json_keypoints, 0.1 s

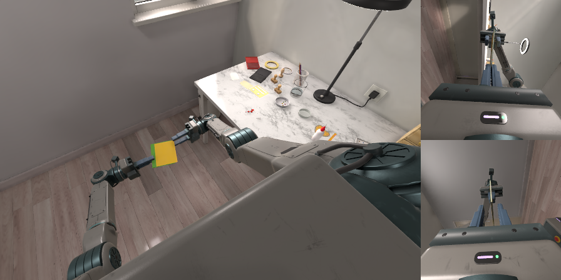R 636 -144 737, -7 100 -1, 0 -1 -100, 30. L 598 -14 734, -1 -100 0, 0 0 100, 2. Camera 119 -38 1435, 51 -30 -81, -50 -86 0
{"right": {"points": [644.8, -263.8, 738.4, 636.1, -143.9, 762.5, 635.9, -144.3, 712.5]}, "left": {"points": [599.1, 106.3, 734.3, 598.3, -13.7, 745.3, 598.3, -13.7, 723.7]}}

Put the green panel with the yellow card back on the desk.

{"right": {"points": [621.3, -257.5, 737.4, 626.3, -137.5, 761.5, 626.1, -137.8, 711.5]}, "left": {"points": [598.9, 106.2, 734.3, 598.1, -13.8, 744.5, 598.1, -13.8, 724.5]}}
